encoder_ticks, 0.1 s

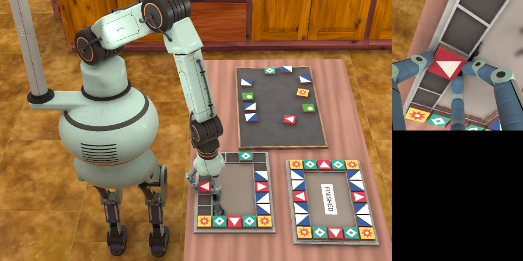R joints 129 52 111 20 21 -59, -326 -358 788, 0 -2 -100, 3 -100 2, 33, tips 0 -44 146, 12 8 146, -13 8 146. Torso joints 277. Base. Camera -1450 -435 2104, 72 7 -69, 6 -100 -4
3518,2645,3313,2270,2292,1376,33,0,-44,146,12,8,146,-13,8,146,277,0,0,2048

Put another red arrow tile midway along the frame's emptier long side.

3518,2644,3313,2270,2293,1376,50,0,-56,146,20,12,145,-20,12,146,277,0,0,2048
